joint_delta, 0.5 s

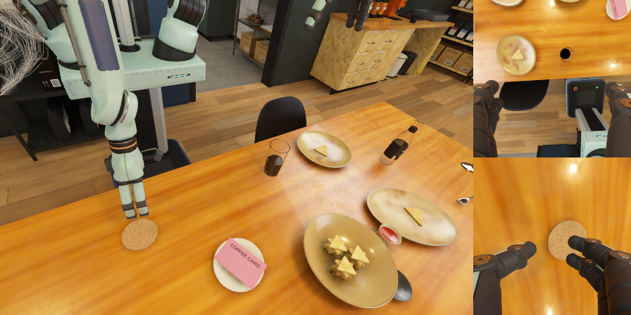R joints -28 58 -30 110 -3 7 22, 615 -164 823, 25 -5 -97, 94 -20 26, 46, tips 0 -36 177, 15 33 178, -15 33 178. L joints -3 25 -12 63 -50 109 46, 611 405 1268, 0 0 -100, 0 -100 0, 152, tips 0 92 177, 15 -91 178, -15 -91 178. Torso joints 574. Camera 1024 -175 1383, -56 45 -69, 52 84 13

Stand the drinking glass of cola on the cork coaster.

R511477512482479571471523t500489500i500512500m500512500
